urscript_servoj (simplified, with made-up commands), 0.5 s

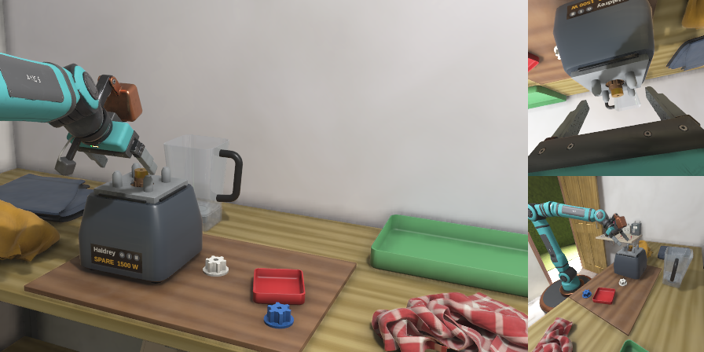R joints 4 -14 115 -23 35 32, 662 -89 234, 68 -27 -68, 37 93 0, 100. Camera -452 -322 539, 96 -3 -28, -2 -100 3
servoj([0.0627, -0.2421, 2.0064, -0.4057, 0.6137, 0.5562])
rq_move(23)

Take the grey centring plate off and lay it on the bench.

servoj([0.0763, -0.2071, 2.0405, -0.4228, 0.5424, 0.5706])
